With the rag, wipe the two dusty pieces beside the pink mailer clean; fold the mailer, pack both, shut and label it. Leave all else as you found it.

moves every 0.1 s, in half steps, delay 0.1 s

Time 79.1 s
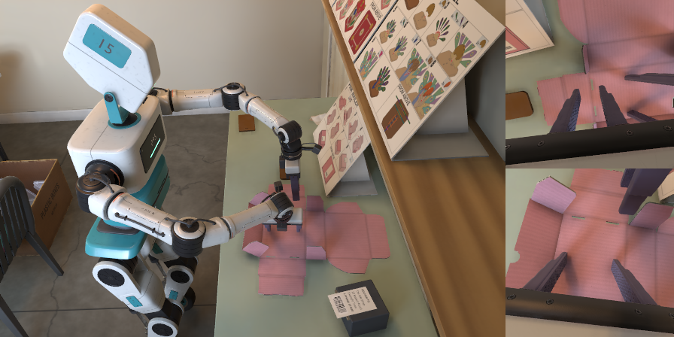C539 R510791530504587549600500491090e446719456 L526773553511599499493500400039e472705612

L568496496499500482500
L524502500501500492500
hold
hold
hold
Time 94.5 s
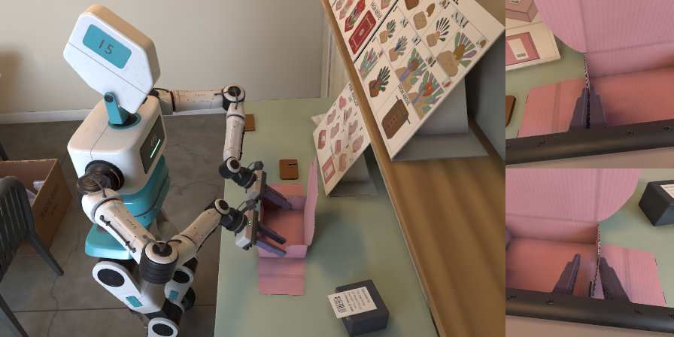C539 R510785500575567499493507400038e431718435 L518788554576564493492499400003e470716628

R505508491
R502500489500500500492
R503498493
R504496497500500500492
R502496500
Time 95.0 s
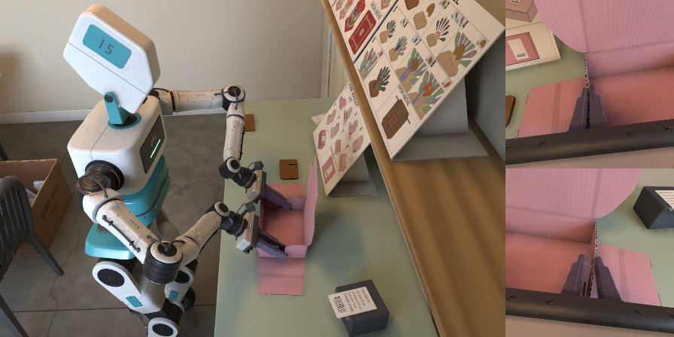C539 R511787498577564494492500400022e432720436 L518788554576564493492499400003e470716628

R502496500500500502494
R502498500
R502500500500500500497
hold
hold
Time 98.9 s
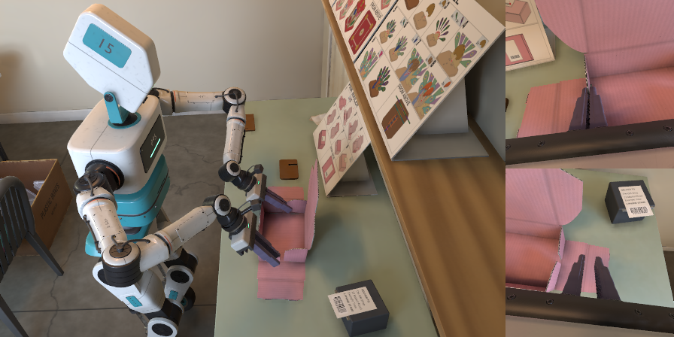C539 R503767474559581495491500400020e413703421 L518788550576564493491500400003e470717624

R507564424501500516495
R505582446501500516500
R502596475500500514497e524518510
R501584494500500510500e524516512
R504548499
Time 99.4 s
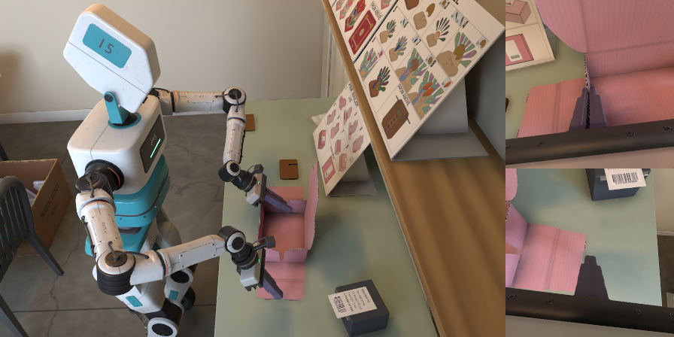C539 R503786454544590497492501400000e411707420 L518788550576564493491500400003e470717624

R502522502
hold
hold
R500508512500500502500
R500508522
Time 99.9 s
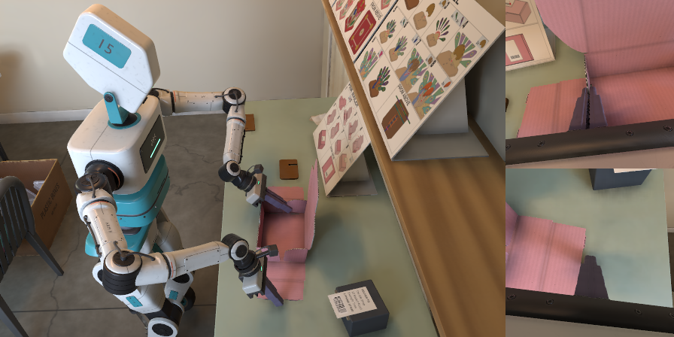C539 R504792454543590496491500400000e413709421 L518788550576564493492500400003e471717624

R500506524500500502500
R501504520
R502496512
R502488512
R502488512
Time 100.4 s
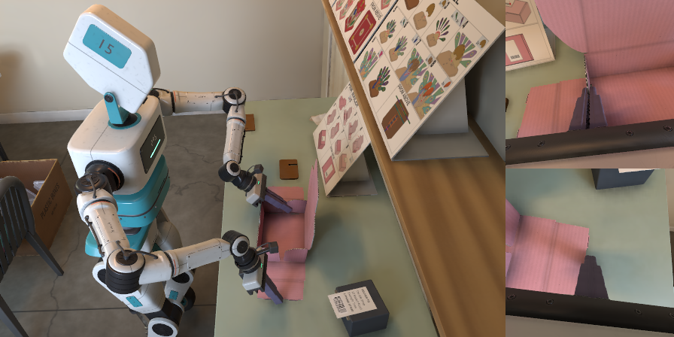C539 R503792456542591495490499400000e414709422 L518788550576564493491500400003e470717624

hold
hold
hold
R503478516514498500500
R504458524528498497500
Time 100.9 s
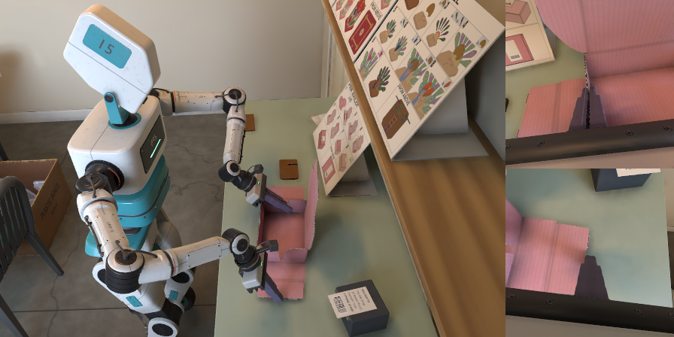C539 R503790456542591495490499400000e414709422 L518788550576564493491500400003e470717624

R505462538546498496500
R504478548558498496500
R506502556554498495500
R505518562542498497500
R508496543524500498500
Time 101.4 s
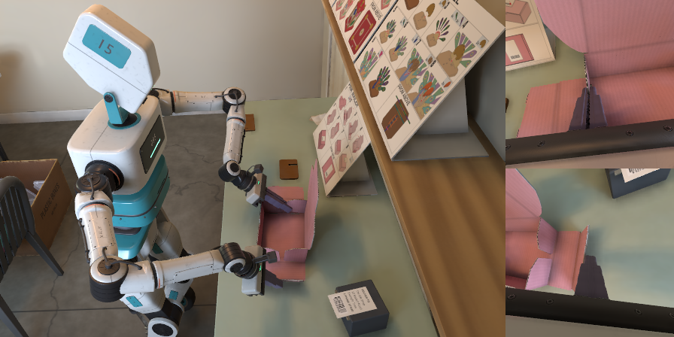C539 R504784465545583533492541409000e405711418 L518788550576564493491500400003e470717624

R506470534
R505454540
R505456542500500500540
R503474528500500500540
R502492512500500500540
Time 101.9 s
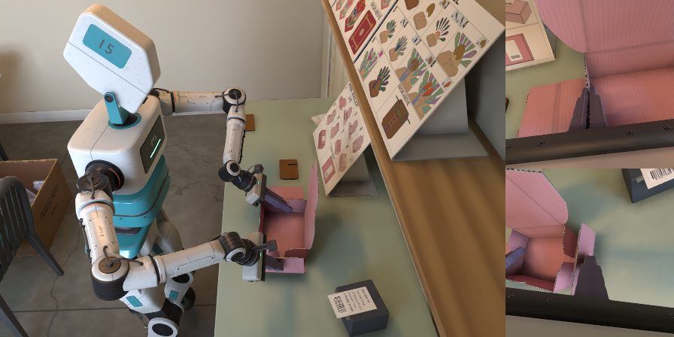C539 R505775474546580538492547412000e406710418 L518788550576564493492500400003e470717624

R503502504500500500540
R503504504500498500540
hold
R502504502500500502500
hold
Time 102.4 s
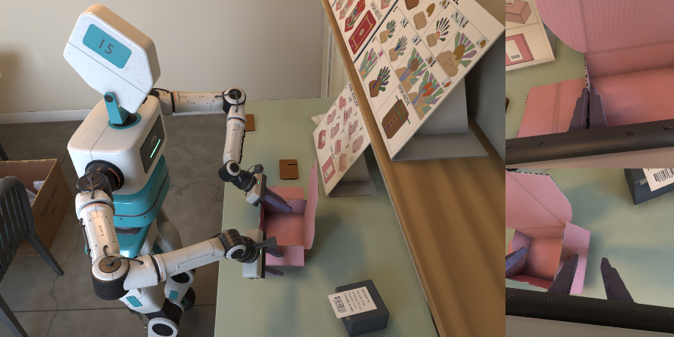C539 R505774475546580539492547412046e407710418 L518788550576564493492500400003e470717624

R501502506500500500500
R505496530499504494500e504492501
R508492556500506488500e511490504
R510498567507508484500
R507512566513508483500
R506524558509510484500 L498526502
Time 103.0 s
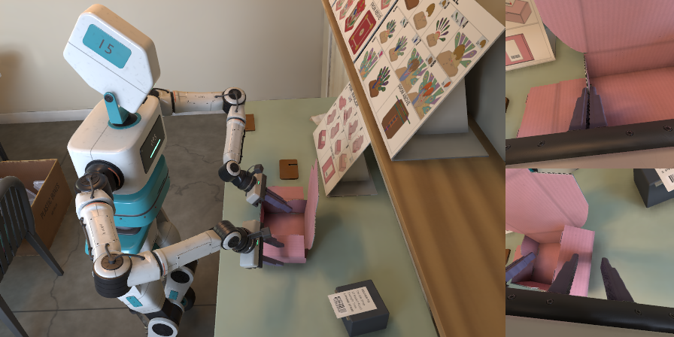C539 R506772485555574538492550414046e408709419 L518788550576564493492500400003e471717624

R503530552500510486500
R502528534480506487500
R502522514460504491500
R505516505452506494500
R505518503452506494492e564502542
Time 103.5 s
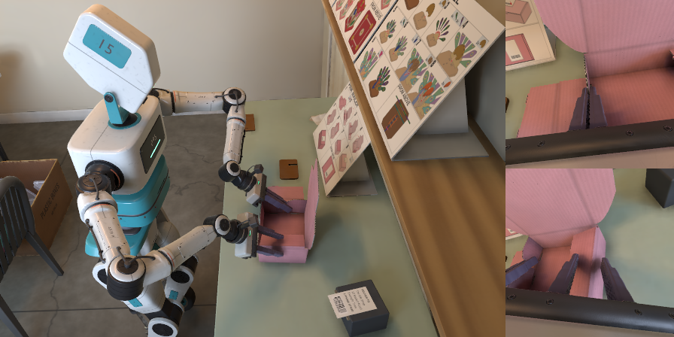C539 R507777497567568530493546411046e415716423 L518788550576564494492500400003e470717624

R510528496458504491500
R514538489466504490500
R516546485470504491500
R516546485472502491492
R512528486483502495500
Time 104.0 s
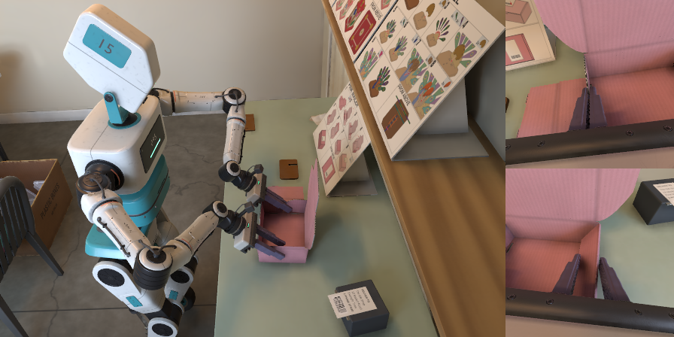C539 R509785497575566499491507401038e427720432 L518788550576564494492500400003e470717624

R505516483494502501492
R503504481
R503500483498502500492
R505496485
R504494487498502500492
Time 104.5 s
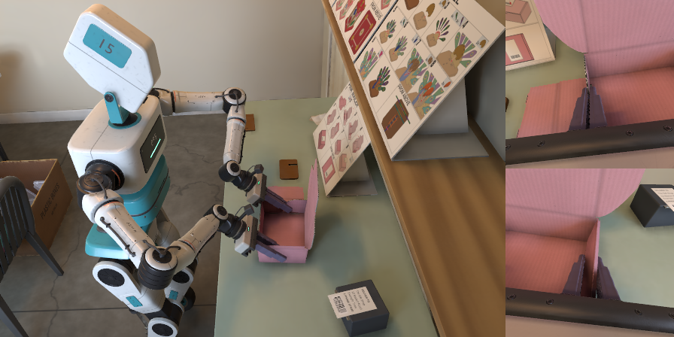C539 R510787495577564494492501400020e428722434 L518788550576564493492500400003e471717624

R504490489
R505490491498502500493
hold
hold
R505498495500502500495
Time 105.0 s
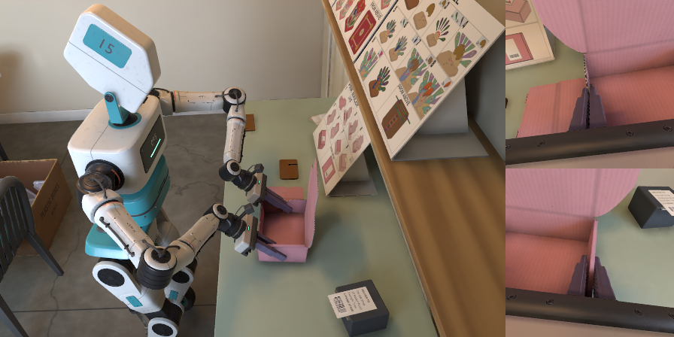C539 R510786494576564494492500400012e428721433 L518788550576565492491498400003e470717625

hold
hold
R504498497
R504510497502500500496 L498520502
R502522500e500504500 L498514502504500497526
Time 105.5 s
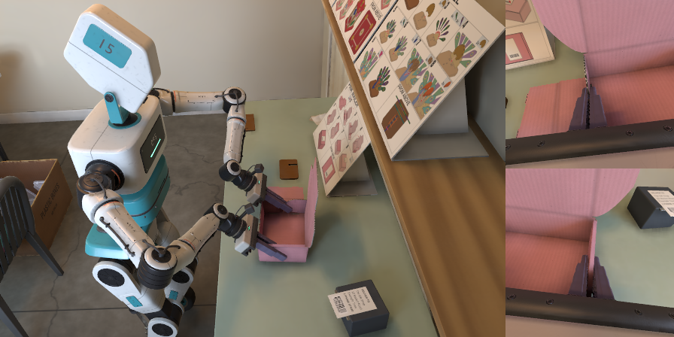C539 R510786494576564493491499400009e428721433 L518788550576565493492498400003e470717625

R502530500e512492508
R502532500e521482515 L494508503500500500500
R500536498e517490513 L482480503501500506500
Re508508509 L470442503500500512500
L466424502501500516500
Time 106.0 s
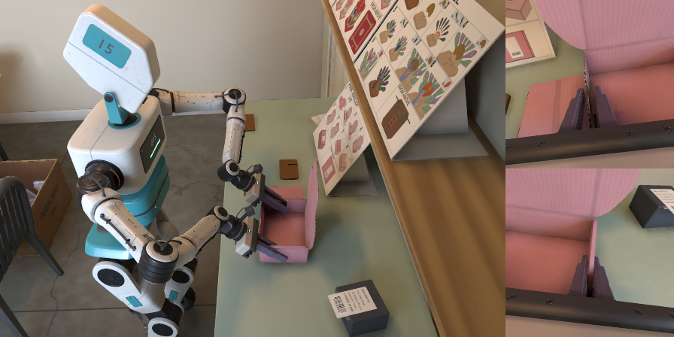C539 R510788494577564494492500400009e430717434 L516786550574567495493500400029e471716624

L467426496501500518492
L486430464494502523500e501452494
L503436426486504527500e504458475
L512454403482504525500
L512476392480506526492
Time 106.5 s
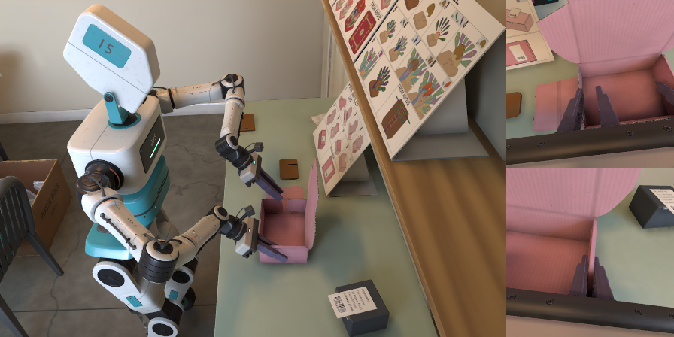C539 R510788494577564494492500400008e430717434 L509766543560579490492494401021e471702624

L511494390480506526500
L511508390480504526495
L513514388480504524500
L513520390480506524497
L517538400480506524500
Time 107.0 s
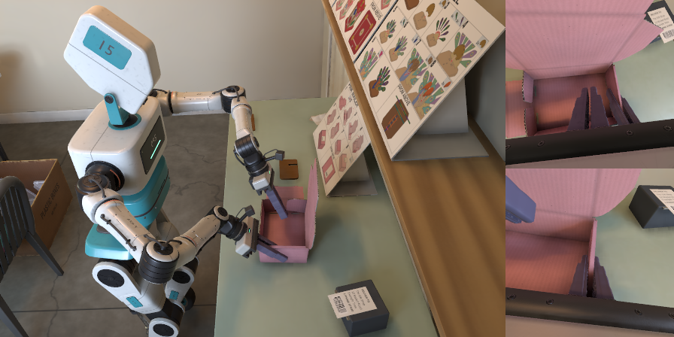C539 R510788494577564494492500400008e430717434 L511763513538588473492474404005e472706605

L522556415482504523500
L516556451488502514500
L509546484
L506542501
L504544501
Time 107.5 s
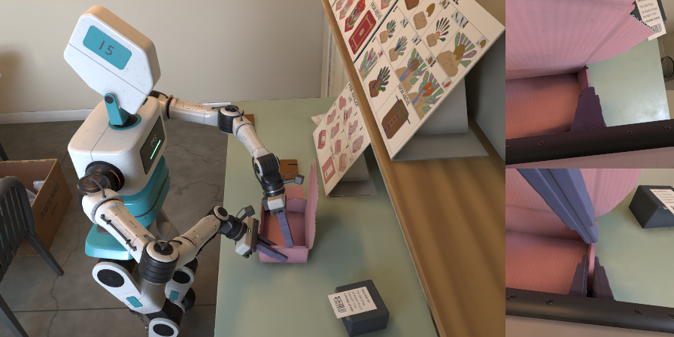C539 R510788494577564494492500400008e430717434 L514773495522589461494461408000e470716590

L504548501
hold
hold
R498538498e513502514 L505554503
R498542498e520490519 L505562503
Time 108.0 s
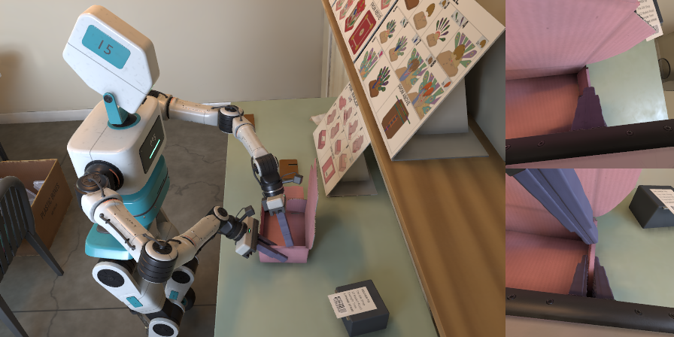C539 R510788494577564494492500400008e430717434 L514774495524588458493458409000e470717592

Re517496517
R498542498 L505562503509500503500
hold
hold
L504564501
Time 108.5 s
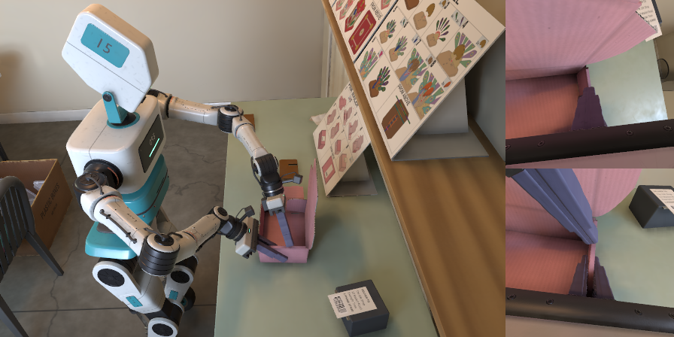C539 R510788494577564494492500400009e432713435 L514774495524587457493457410000e470717592

R498544498e510514512 L506568501
Re510514512
hold
hold
hold
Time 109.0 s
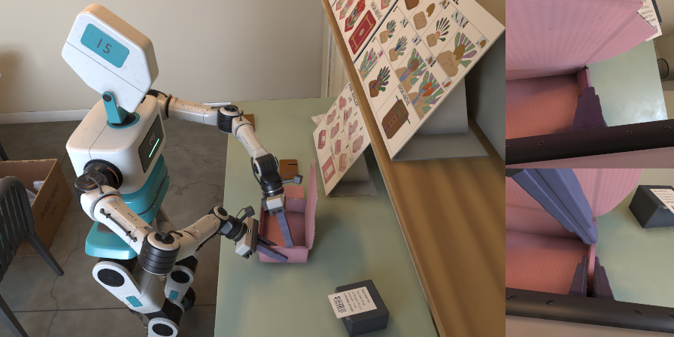C539 R510788494577563494492500400009e433712436 L514774495524587457493457410000e470717592

hold
hold
hold
hold
hold
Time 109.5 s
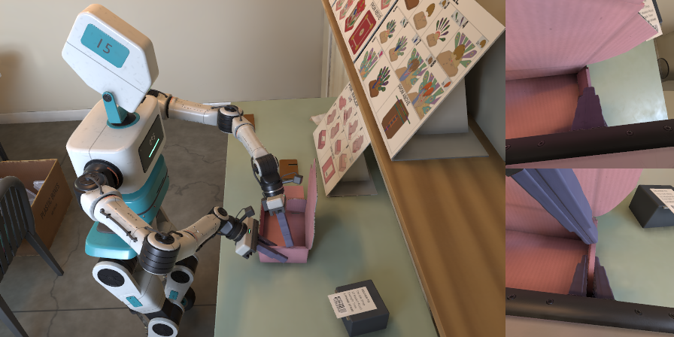C539 R510788494577563494492500400009e433712436 L514774495524587457493457410000e470717592

hold
hold
hold
R498526498500502502508
R498514498
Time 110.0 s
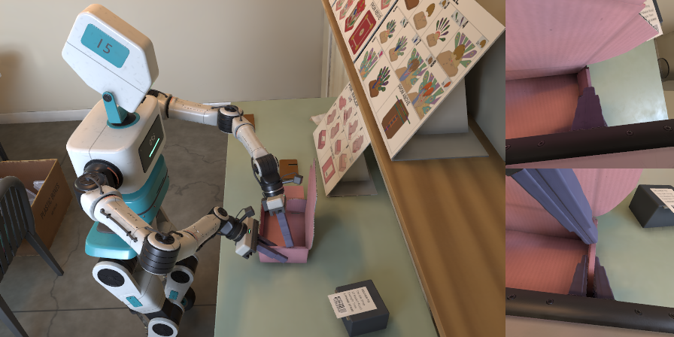C539 R510788494577563494492500400009e433712436 L514774495524587457493458410000e470717592

R498512498
hold
R498510500496504503508
hold
hold
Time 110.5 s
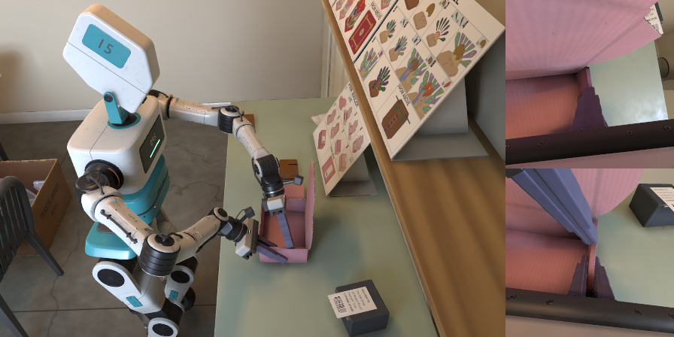C539 R510788494577564495492501400010e432713435 L514775494523587457493458410000e470717592

hold
hold
R498508500498502502492
R498504500498502502510
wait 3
L506554511
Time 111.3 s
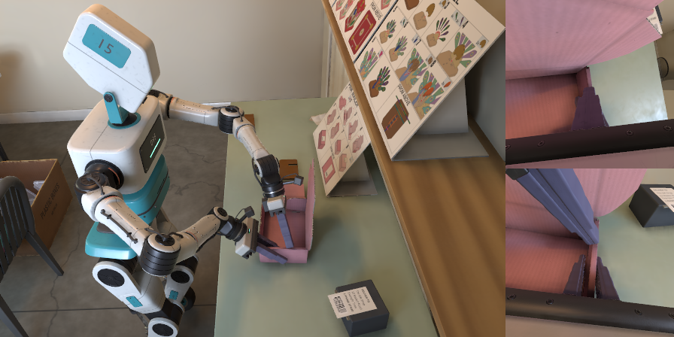C539 R510788494577564494492501400020e432712435 L514775493523587457492457410000e470717591

L506518513
L506482511
L504474501
L498482500
hold
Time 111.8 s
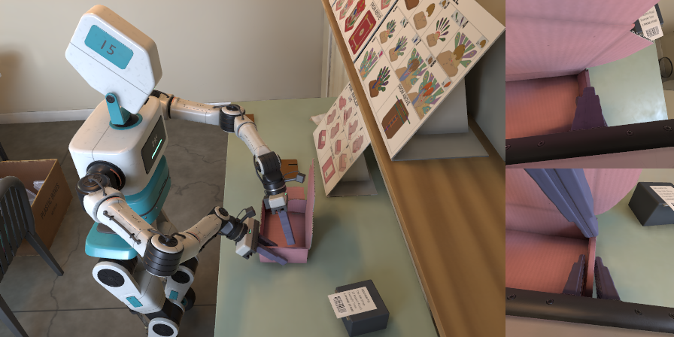C539 R510789494576564493491500400020e433712436 L515772495523589460494460408000e470714591

hold
hold
L500502500
hold
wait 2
R498502500 L498500500
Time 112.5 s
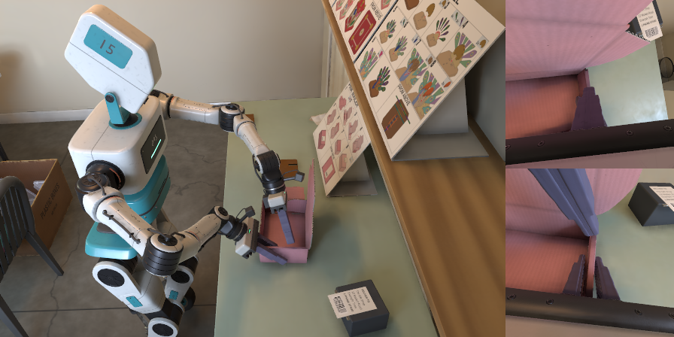C539 R510789494576564493491500400020e433712436 L515771495523589461494461408000e470714591

hold
hold
hold
R506500501500500500494 L497488553506500497500
R508496501500498500500 L494474607511500494500
R507496503500498500492 L496468629511500494500
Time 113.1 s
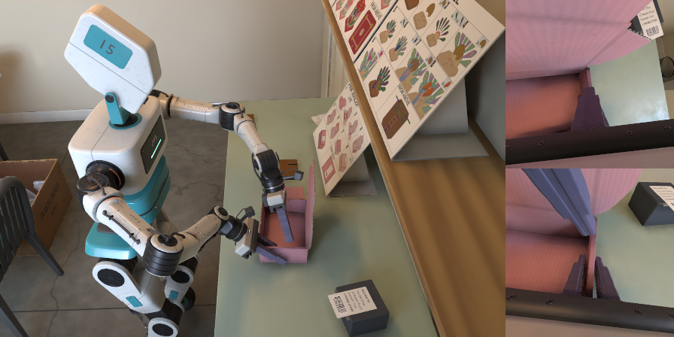C539 R510789494576564493491500400020e433712436 L514770499524589462493463407000e471713595

L494470627513500494500
R500512500 L495476625513500496500
R498520500500500500495e505508507 L500486628513498496500
R500516500 L504496629513498496500
L508506629515500495500e475490590
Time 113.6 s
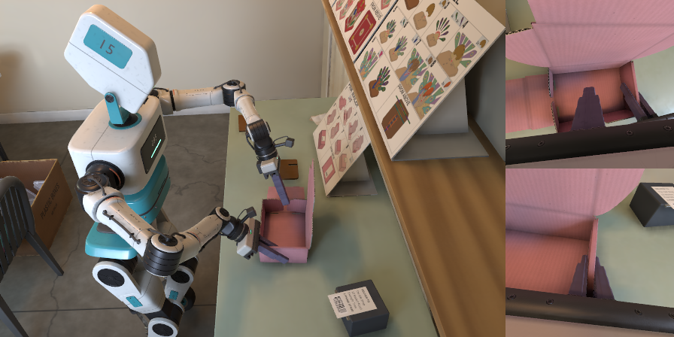C539 R511789494576564494492500400009e433712436 L513763534531591472492474404000e471707625

L512514626515500495500e470492584
R500514500500500500496 L512520626513500496500e464498583
L509530624513500496500
L506540619513498494500
L505554611513498494500
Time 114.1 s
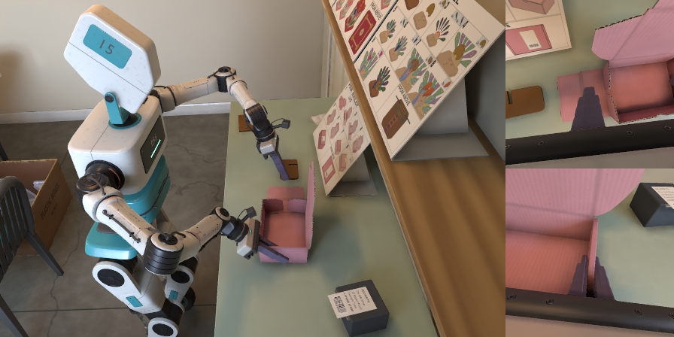C539 R511789494576564494492500400009e433712436 L516766570536592484491486401000e462707649

L505568599513498496500
L503594562513498496500
L500606526513500494500e501536494
L501578506e508524486
L500536500
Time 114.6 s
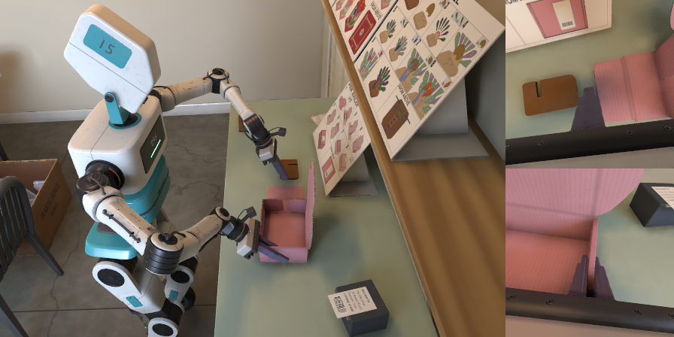C539 R511789494576564494492500400009e433712436 L516788591542591495492499400000e454714660

L500512500
L500510498
L498510488
L498508476
L498508474
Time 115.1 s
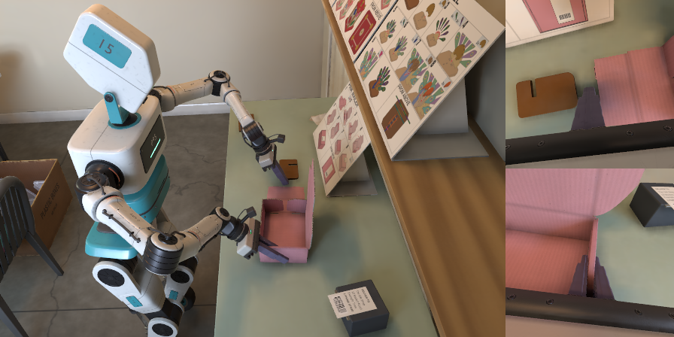C539 R511789494576564494492500400009e433712437 L516792591543590496492500400000e454716659

L499506482
L500496488
L500488490
L500488490
hold
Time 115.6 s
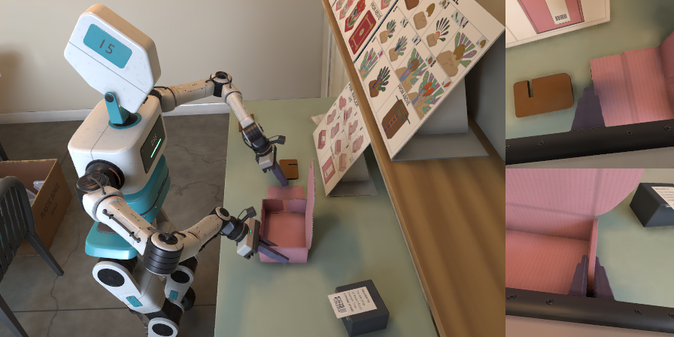C539 R511789494576564494492500400009e433712436 L516791589542591497492501400000e456715657

hold
L500476486486500500500
L498456478472500503500
L496460464456502506500
L496476454444502506500
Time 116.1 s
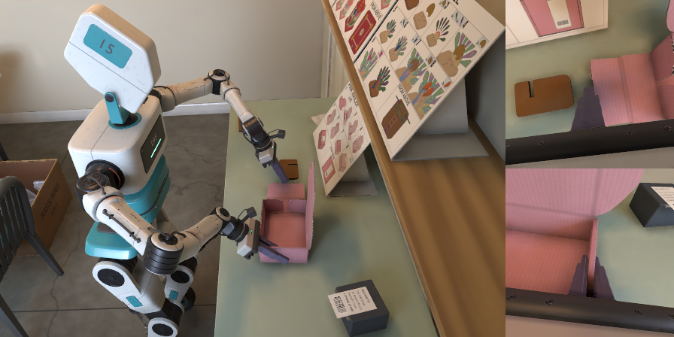C539 R511789494576564494492500400009e433712436 L516786588542590489493491401000e453714660

L495498446446502503500
L493514438456502504500e482520513
L498496452476502502500e498508500
L498468466e507494495
L497454462e518484487
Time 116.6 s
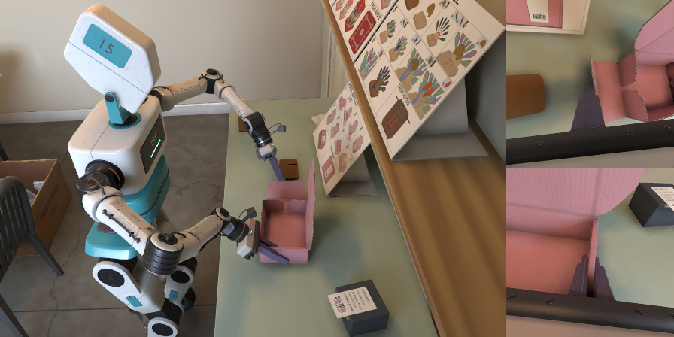C539 R511789493576564493491500400009e433712436 L515783576539581455493454411000e446717667

L496454454498500500540
L499472470498500500540
L500490488498500500540
L502500498498500500540
L502500498500500500525
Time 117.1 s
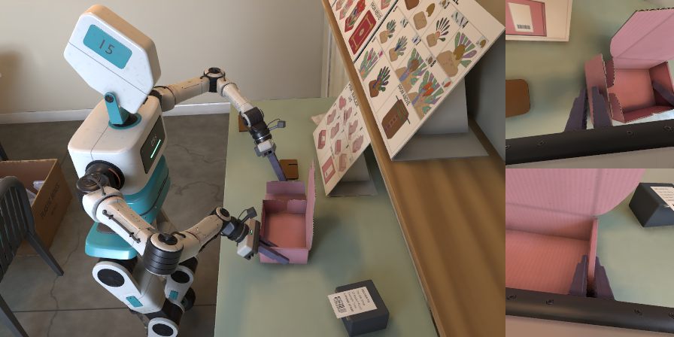C539 R511789493576564493492500400009e433712436 L514774569539580454493453412021e450715664

L500502498500500500500
L501500494500500498500
L499494470499498494500
L496488444498494488500
L496498432489492486500
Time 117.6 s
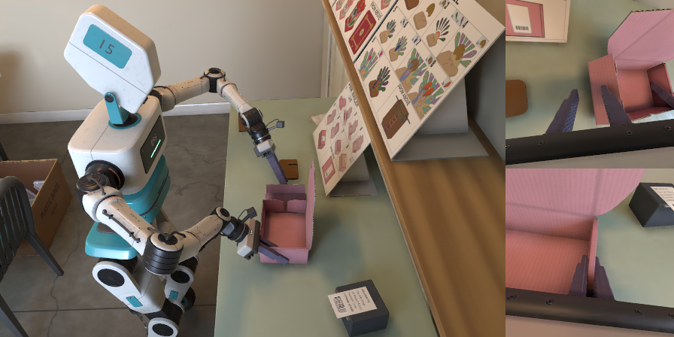C539 R511789493576564493492500400009e433712436 L514774568540579454493453412046e450715663

L497512434483490487500
L496522442487490486500
L495526448497490484500
L496526466519492482500
L500520486538494483500e543502432
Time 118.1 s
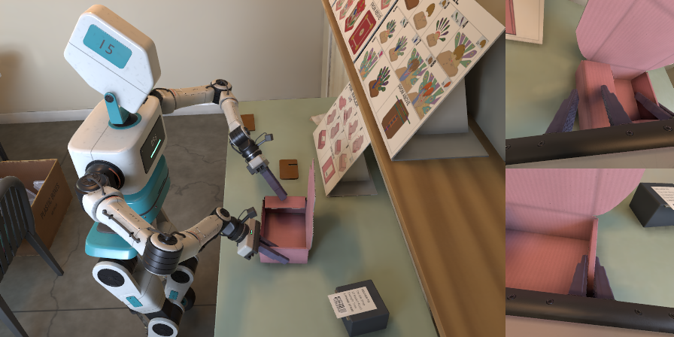C539 R511789494576564494492500400009e433712436 L513775550557567452493446416047e456725654

L501516494546494486500e547488421
L503518495546494486492e542492416
L508528501540496485500
L514540508532498484500
L516544511528498485500
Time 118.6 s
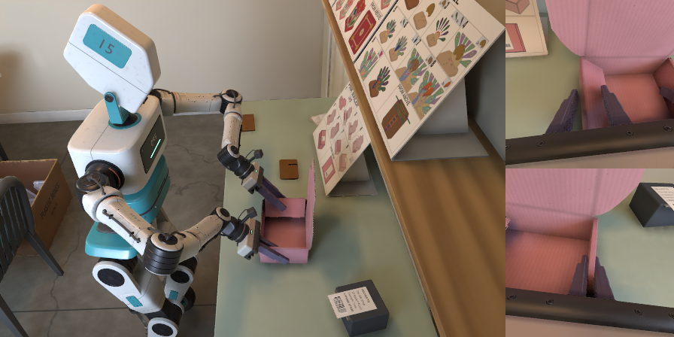C539 R511789494576564494492500400009e433712436 L512779547568570479492479403046e466725634

L516542509524498486500
L510524508515500491492
L504508511
L504500513502498500492
L506496513
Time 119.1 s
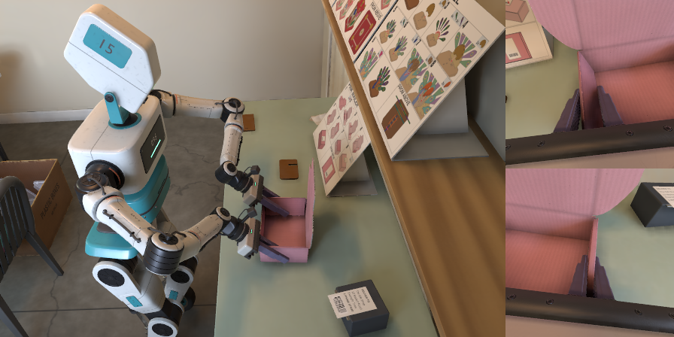C539 R511789494576565494492501400009e434712437 L515788548576564492491499400031e467729627

L506492511500498500492
L506490509
L505490505500498500492
L505490505
L504492501500500500494
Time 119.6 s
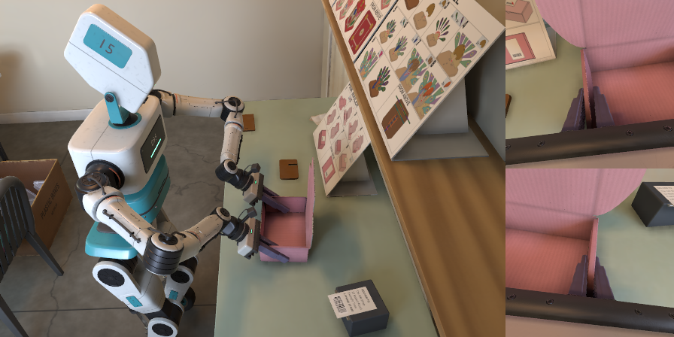C539 R511789495576564495492502400009e433712436 L515787550576564493491500400016e467728628

hold
L502496500500498498495
hold
R497514494 L500496498498500500500
hold
